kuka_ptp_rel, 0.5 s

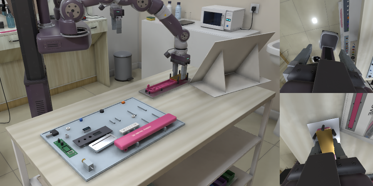R joints 6 67 24 44 0 45 -29, 576 -242 41, 0 0 -100, 38 -92 0, 45. L joints -16 11 16 127 0 26 16, 331 109 236, 0 0 -100, 0 -100 0, 94. Torso joints 822. Base. Camera -70 -1414 572, 30 85 -43, 94 -34 0

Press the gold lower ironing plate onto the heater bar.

R: PTP_REL {A1 -0.12, A2 -4.53, A3 1.29, A4 3.05, A5 -0.02, A6 0.01, A7 0.13}
R: GRIP(35.3)
L: PTP_REL {A1 -0.06, A2 -0.64, A3 0.11, A4 0.74, A5 -0.03, A6 -0.39, A7 0.09}
